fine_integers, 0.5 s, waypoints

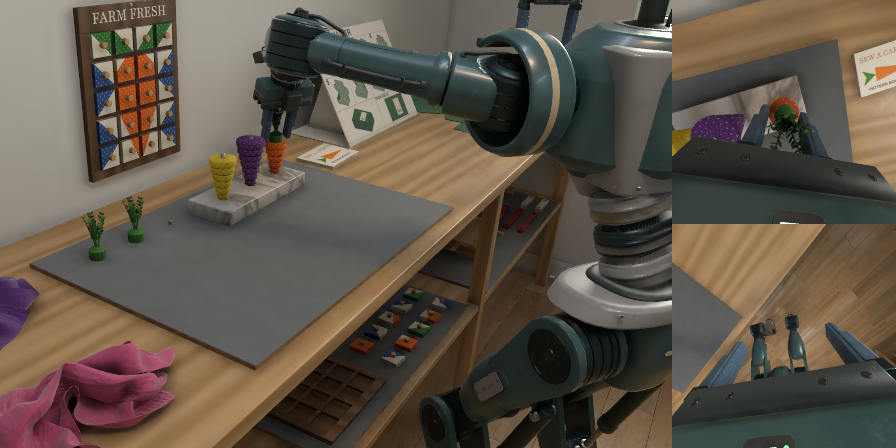R 395 -130 1143, 0 0 -100, 0 -100 0, 110. L 569 381 929, 27 4 -96, 13 -99 -1, 40. Base. Camera -727 862 1366, 82 -40 -42, -41 -91 6
39546,-13001,114315,-31409,2,2,11000,56883,38051,92924,-30807,-1959,-4273,3970,0,0,0

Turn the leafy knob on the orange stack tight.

39562,-13016,114296,-31407,6,6,11000,57118,37833,92882,-24122,-17250,-3261,3970,13,-12,2
